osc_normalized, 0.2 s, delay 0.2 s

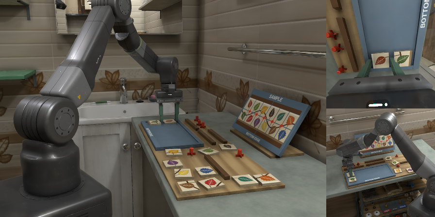R 635 198 888, 1 -1 -100, -89 46 -1, 54. Base. Camera -188 -773 1215, 62 76 -22, 77 -63 -1

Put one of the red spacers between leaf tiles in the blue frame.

[0.068, -0.024, 0.091, -0.003, 0.002, -0.028, 0.02, 0.000, 0.000, 0.000]
